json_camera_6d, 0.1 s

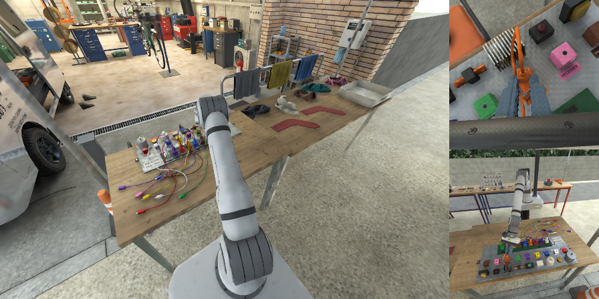R -126 -175 1095, -2 14 99, 100 -4 3, 13. Base. Camera 708, 0 -72 -70
{"arm": {"position": [-0.126, -0.175, 1.095], "rotation": [-0.040, -0.990, 0.137, 0.999, -0.037, 0.030], "gripper": 0.013}, "base": [0.000, 0.000, 0.000]}

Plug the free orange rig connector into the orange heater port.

{"arm": {"position": [-0.124, -0.175, 1.095], "rotation": [-0.041, -0.990, 0.136, 0.999, -0.037, 0.030], "gripper": 0.000}, "base": [0.000, 0.000, 0.000]}
